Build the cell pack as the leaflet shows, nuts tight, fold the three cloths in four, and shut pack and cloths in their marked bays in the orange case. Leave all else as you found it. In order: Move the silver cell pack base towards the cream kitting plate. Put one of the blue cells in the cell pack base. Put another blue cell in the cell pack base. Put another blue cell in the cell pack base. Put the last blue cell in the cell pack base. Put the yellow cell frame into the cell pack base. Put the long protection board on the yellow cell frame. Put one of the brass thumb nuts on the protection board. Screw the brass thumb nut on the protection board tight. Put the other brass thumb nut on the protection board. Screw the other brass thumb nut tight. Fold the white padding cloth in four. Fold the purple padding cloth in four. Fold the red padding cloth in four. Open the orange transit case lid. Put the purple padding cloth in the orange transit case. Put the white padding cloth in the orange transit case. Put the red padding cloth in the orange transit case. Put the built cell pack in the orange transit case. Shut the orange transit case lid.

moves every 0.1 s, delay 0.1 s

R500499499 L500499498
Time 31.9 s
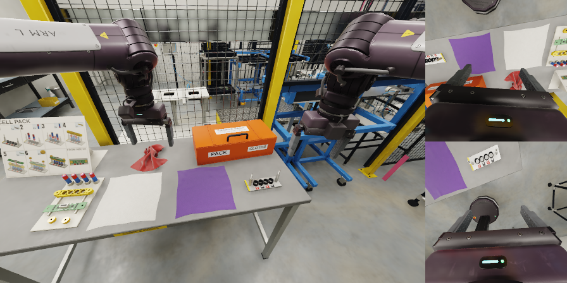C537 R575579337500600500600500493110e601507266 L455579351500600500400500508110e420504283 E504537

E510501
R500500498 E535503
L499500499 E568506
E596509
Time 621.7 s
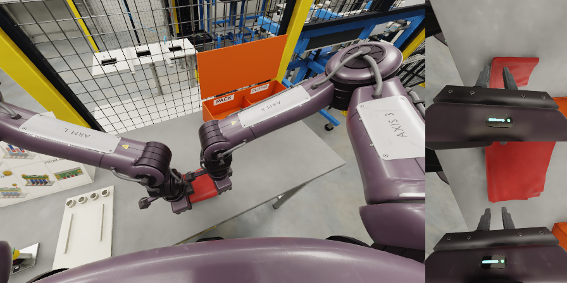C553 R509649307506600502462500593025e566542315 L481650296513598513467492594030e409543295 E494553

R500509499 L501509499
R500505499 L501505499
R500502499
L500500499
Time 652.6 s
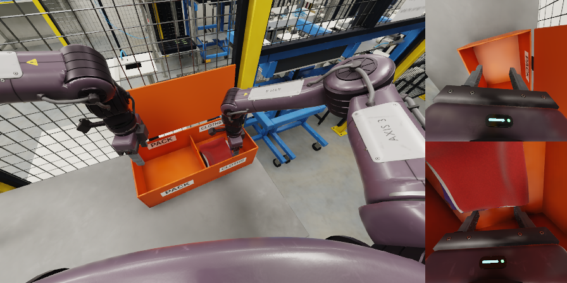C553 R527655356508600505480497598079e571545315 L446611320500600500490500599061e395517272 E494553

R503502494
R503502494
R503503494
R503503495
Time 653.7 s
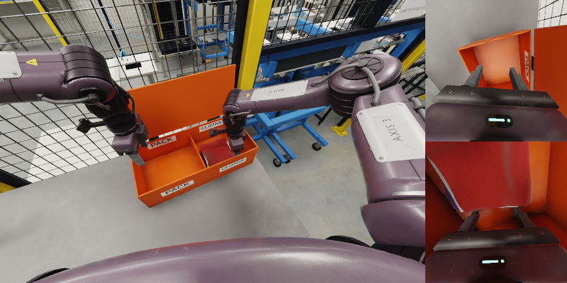C553 R528655354508600505480496598079e573545314 L446611320500600500490500599061e395517272 E494553

R504502494
R504502494
R504502493
R504502493
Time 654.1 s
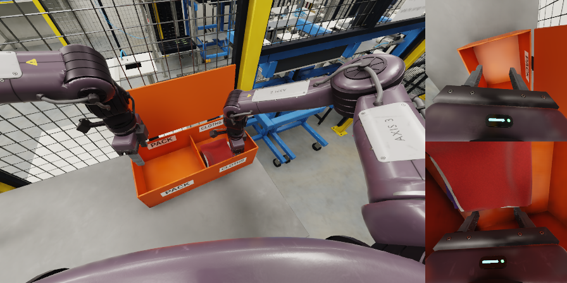C553 R529655353508600505480496598079e574544314 L446611320500600500490500599061e395517272 E494553

R504502494
R504502494
R504502494
hold
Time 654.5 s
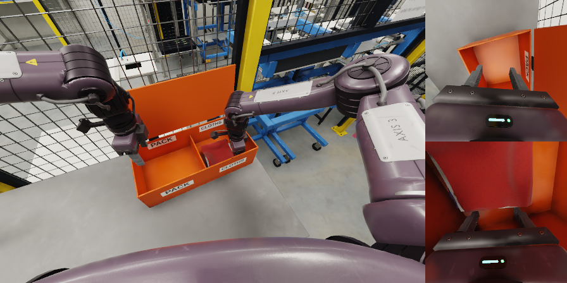C553 R529655351508600505480496598079e575544314 L446611320500600500490500599061e395517272 E494553

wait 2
R502501497
R502499497
R502497499
R502495501
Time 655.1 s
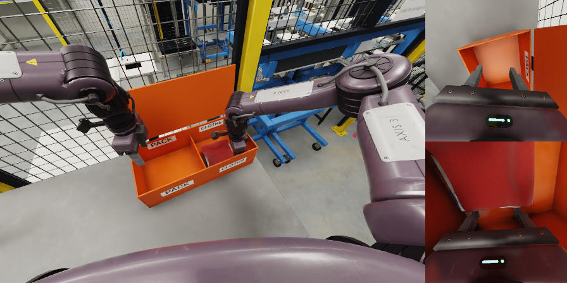C553 R530655351508600505480497598080e576544313 L446611320500600500490500599061e395517272 E494553

R502493501
R502492501e497494500
R502489501
R501485502
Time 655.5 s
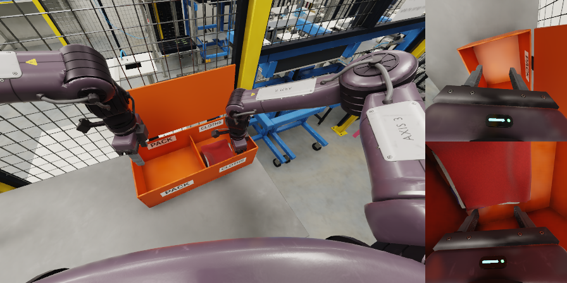C553 R530652352508600505480496598080e576541313 L446611320500600500490500599061e395517272 E494553

R500482501
R499479501500500500497
R499477500
R499476499499499501500
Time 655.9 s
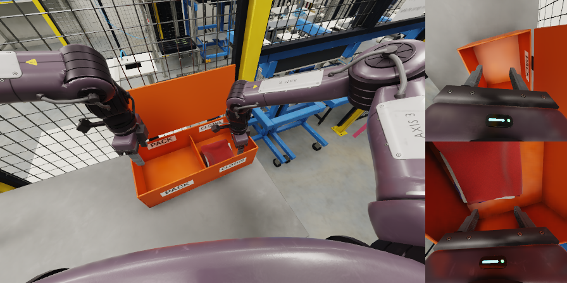C553 R530645353508600506480496598080e577538312 L446611320500600500490500599061e394517272 E494553

R498473497499497501495
R498471495499496501488
R498469494498496501500e501483495
R498469495498496501494e500484495
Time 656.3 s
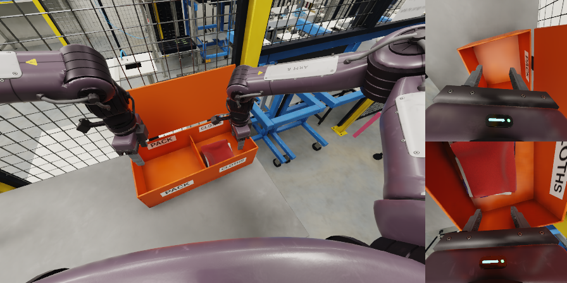C553 R529632352506600504476497597065e580530309 L446611320500600500490500599061e395517272 E494553

R498469495499496501500e501485494
R498469494499497501494e502486494
R498470494498496501500e501486494
R499473495498496501497
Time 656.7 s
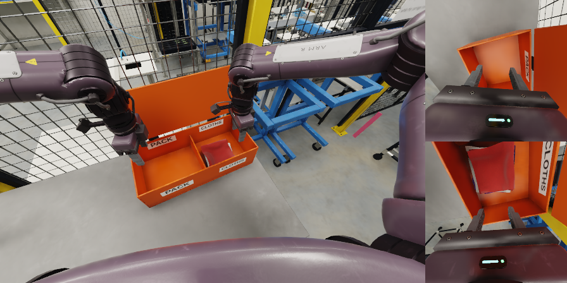C553 R528620350505600503471499596053e582524307 L446611320500600500490500599061e395517272 E494553

R499479496
R499487497500499500500
R500494498500499500500
hold
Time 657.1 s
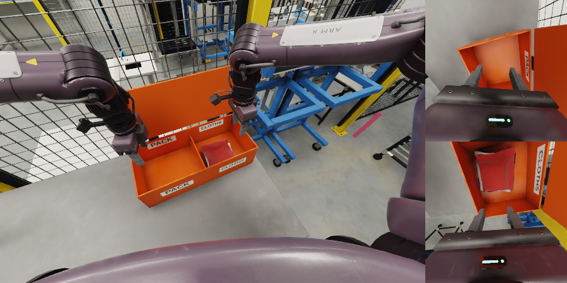C553 R527610349504600502467500594050e582520305 L446611320500600500490500599061e395517272 E494553

hold
hold
B499503501
B497508502
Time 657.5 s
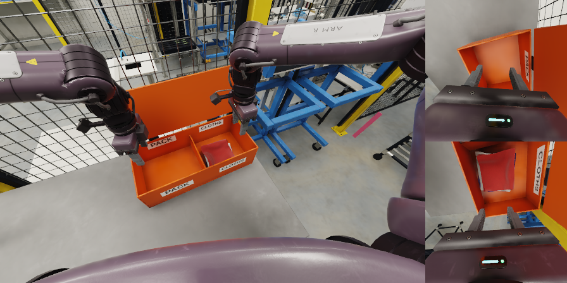C553 R527610349504600501467500594050e582520305 L446611320500600500490500599061e395517272 E494553

B494513503
R497498497500500500500 B491518505
B489524507
B487529508
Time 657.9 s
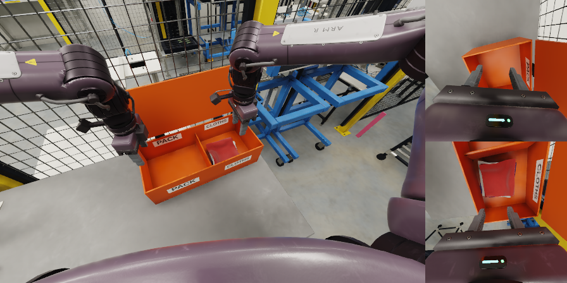C553 R527610348503600501467500594050e583520304 L446610320500600500490500599061e395517272 E494553

B485533508
B482538510
B480542511
R499499498 B479546512
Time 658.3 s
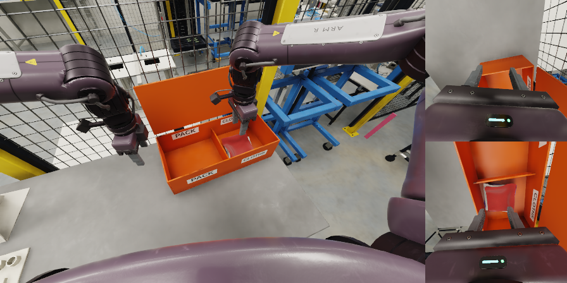C553 R527610348503600501467500594050e584520305 L446611320500600500490500599061e396517273 E494553

B477550513
B475553514
B474556515
B473559516
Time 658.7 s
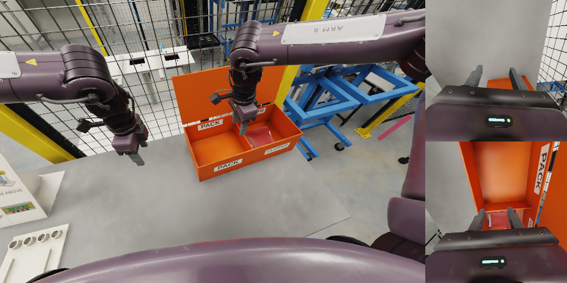C553 R527610348503600501467500594050e582520304 L446611320500600500490500599061e394517272 E494553

B472560516
B471562516
B470563517
B470565517
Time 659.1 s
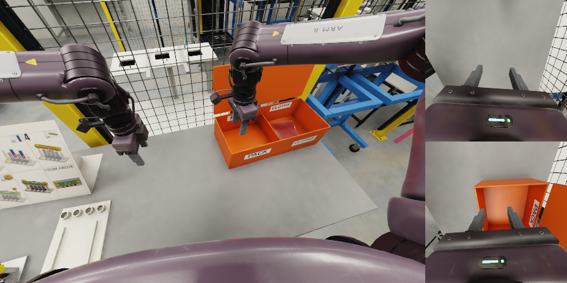C553 R527610348503600501467500594050e586520306 L446611320500600500490500599061e398517274 E494553

B470565517
B470564517
B470564517
B471563517
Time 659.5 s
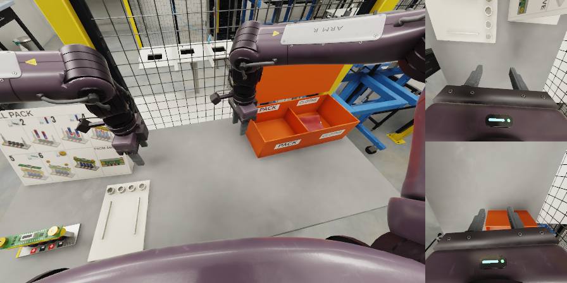C553 R527610348504600501467500594050e587520306 L446611320500600500490500599061e399517275 E494553

B471562516
B472560516
B473557515
B474555515
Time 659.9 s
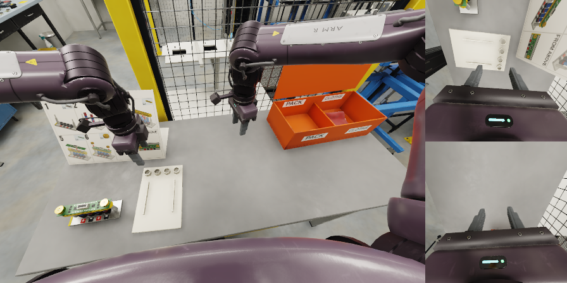C553 R527610349504600501467500594050e586520306 L446611320500600500490500599061e398517275 E494553

B476552514
B478549513
B480544511
B481540510
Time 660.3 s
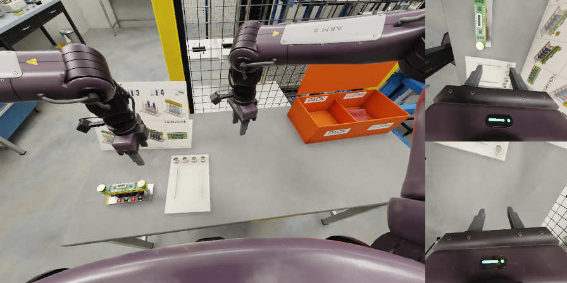C553 R527610349504600501467500594050e586520306 L446611321500600500490500599061e398517274 E494553

B483536510
B485532509
B488527507
B490522505
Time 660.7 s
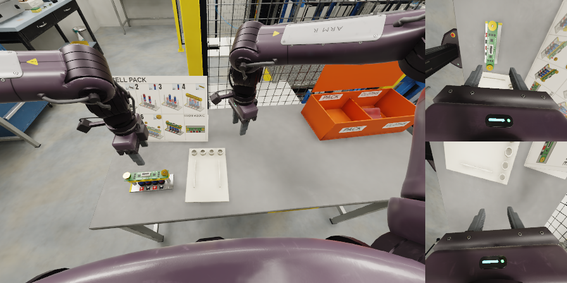C553 R528610349504600501467500594050e584520306 L447611321500600500490500599061e397517274 E494553

B493516504
B495511503
B497506502
hold
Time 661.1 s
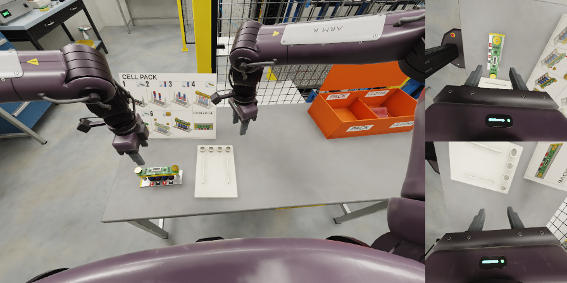C553 R528610349504600501467500594050e583520305 L447611321500600500490500599061e396517273 E494553

hold
hold
hold
hold
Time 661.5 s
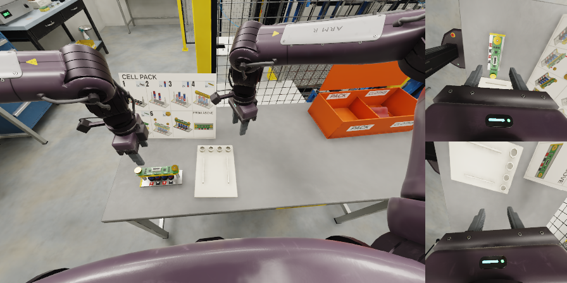C553 R527610349503600501467500594050e582520305 L446611320500600500490500599061e394517272 E494553

R505498496500501500497 L501503498
R511497493500503501489e508496495 L502508498500500500497
R521496489500506501500e518495490 L504516499500501500500
R530494485500508501480 L505522499
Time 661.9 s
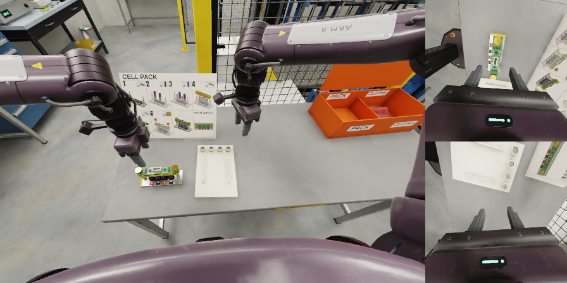C553 R531609347503600501470500595050e585519303 L447613320500600500490500600061e395518273 E494553

R536493482500509502500 L507527498500501500500
R539492481500510502495 L507530498
R541491480499509501500e532498474 L506530499501501500500
R539491480499506501500e528494471 L504527499501501500500
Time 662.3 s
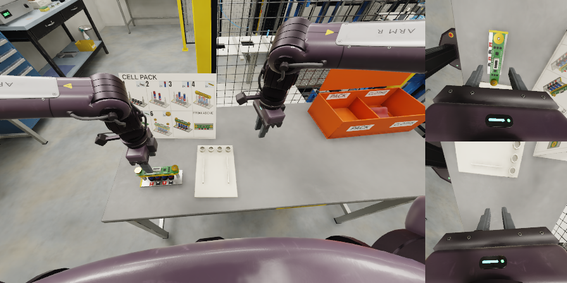C553 R546607339500600501484499599025e600520294 L449626320500600499492501600058e396523278 E494553

R536492481e526500473 L502524498e503516511
R532493482 L501521498500501500497e500520509
R524495487 L500519499e498521507
R515496492500501499500 L499518500
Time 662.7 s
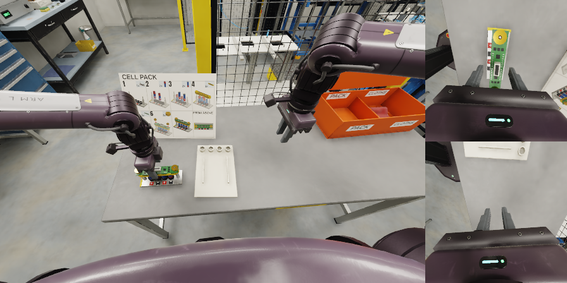C553 R561603332499600500487499599025e613520282 L450637320500600500493500600058e397530283 E494553

R507498496 L499518500
L499517499
L499515499
L500513498
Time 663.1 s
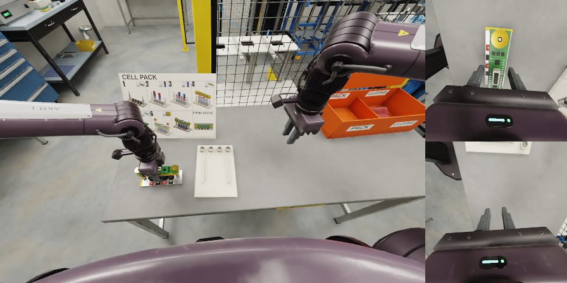C553 R564603330500600500488500599025e616521278 L450646320500600500493500600055e398537286 E494553

L500509498
L500506499
hold
hold
